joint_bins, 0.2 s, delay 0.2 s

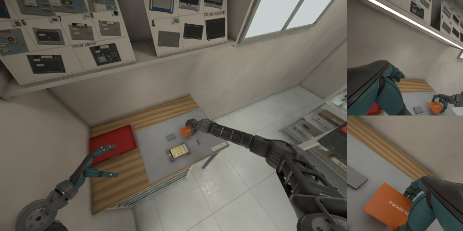R joints 34 51 -59 84 32 -41 45, 584 -339 53, 1 -1 -100, 100 -1 1, 71, tips 15 5 125, 24 91 125, 7 91 125, -10 41 57. L joints -1 4 10 129 58 -80 21, 458 135 340, 0 -84 -54, -99 8 -13, 96, tips 15 12 123, 21 -106 124, 4 -106 125, -13 -107 122. Torso joints 476. Base. Camera 228 -31 832, 55 -25 -80, -42 -91 0

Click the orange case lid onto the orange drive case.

117 122 128 151 105 107 148 149 128 128 128 128 128 128 128 128 128 128 129 127 128 128 128 128 128 128 128 255 128 128 128 128 128 128 128 128 128 128 128 128 128 128 128 128
